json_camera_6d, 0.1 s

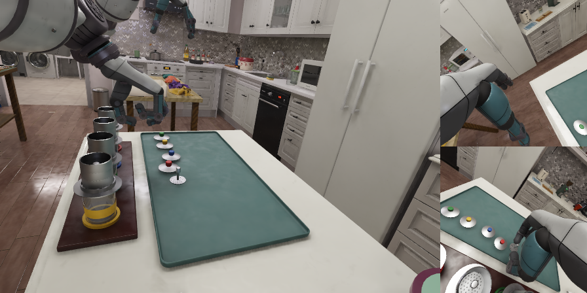R -200 -52 600, -12 91 39, 93 -3 36, 10, tips 24 37 133, 26 80 136, 9 54 92. L -178 -436 893, -11 91 39, -92 6 -39, 119, tips 22 14 152, 30 -130 154, 6 -130 154. Camera 353, 11 -91 -39
{"right": {"position": [-0.200, -0.052, 0.600], "rotation": [-0.342, -0.404, 0.849, 0.933, -0.034, 0.359], "gripper": 0.010, "thumb": [0.024, 0.037, 0.133], "index": [0.026, 0.080, 0.136], "middle": [0.009, 0.054, 0.092]}, "left": {"position": [-0.178, -0.436, 0.893], "rotation": [0.380, 0.403, -0.833, -0.919, 0.059, -0.391], "gripper": 0.119, "thumb": [0.022, 0.014, 0.152], "index": [0.030, -0.130, 0.154], "middle": [0.006, -0.130, 0.154]}}

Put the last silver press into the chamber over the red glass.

{"right": {"position": [-0.154, -0.022, 0.605], "rotation": [-0.341, -0.405, 0.848, 0.934, -0.042, 0.356], "gripper": 0.010, "thumb": [0.024, 0.036, 0.133], "index": [0.025, 0.080, 0.136], "middle": [0.009, 0.054, 0.093]}, "left": {"position": [-0.178, -0.436, 0.893], "rotation": [0.380, 0.403, -0.833, -0.919, 0.059, -0.391], "gripper": 0.119, "thumb": [0.022, 0.014, 0.152], "index": [0.030, -0.130, 0.154], "middle": [0.006, -0.130, 0.154]}}
